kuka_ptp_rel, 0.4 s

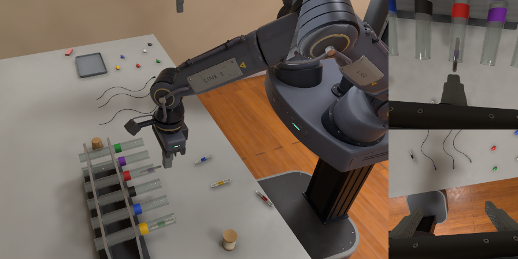R joints -2 11 -13 85 -17 82 -9, 431 -360 326, 0 0 -100, 0 -100 0, 110. L joints -8 54 6 75 -32 55 36, 583 103 96, 8 1 -100, 9 -100 0, 0. Torso joints 533. Camera 686 644 696, -23 -71 -66, -95 30 1

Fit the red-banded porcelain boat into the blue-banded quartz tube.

L: PTP_REL {A1 0.20, A2 0.88, A3 0.10, A4 -1.88, A5 0.19, A6 0.83, A7 -0.76}
